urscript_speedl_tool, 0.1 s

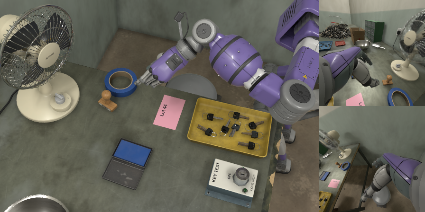R 193 853 1261, -7 65 -76, -90 28 33, 96, tips 15 -12 123, 21 106 124, 4 106 125, -13 107 122. L -33 922 766, -57 78 24, 48 8 88, 35, tips 15 -12 124, 15 -81 126, 6 -44 74, -10 -40 66. Camera 1123, 1 81 58, 100 -1 0

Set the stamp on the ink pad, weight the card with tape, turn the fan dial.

speedl(in_tool([0.000, 0.000, 0.001, 0.00, 0.00, 0.00]), a=5) # right
rq_move(0) # right
set_thumb([0.000, 0.000, 0.000]) # right
set_index([0.000, 0.000, 0.000]) # right
set_middle([0.000, 0.000, 0.000]) # right
set_ring([0.000, 0.000, 0.000]) # right
speedl(in_tool([0.116, -0.045, 0.189, 0.11, -0.21, 0.01]), a=5) # left
rq_move(161) # left
set_thumb([0.000, 0.000, 0.000]) # left
set_index([0.000, 0.000, 0.000]) # left
set_middle([0.000, 0.000, 0.000]) # left
set_ring([0.000, 0.000, 0.000]) # left
